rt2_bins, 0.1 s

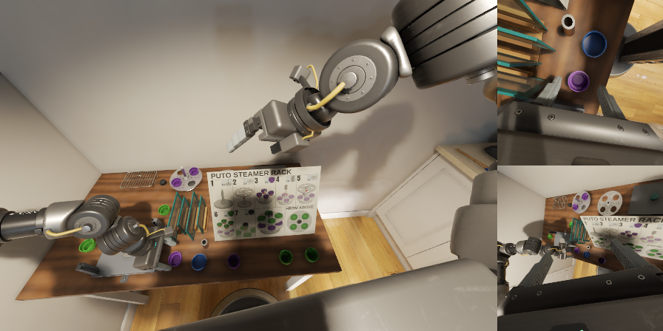R 395 -78 1301, 39 50 -77, 27 -87 -42, 110. L 341 229 896, -3 -27 -96, -100 7 1, 68. Base. Camera 129 -14 1537, 67 -12 -73, -18 -98 0

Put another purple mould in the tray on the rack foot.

0 128 128 128 128 128 128 0 128 128 127 128 128 128 97 128 128 128
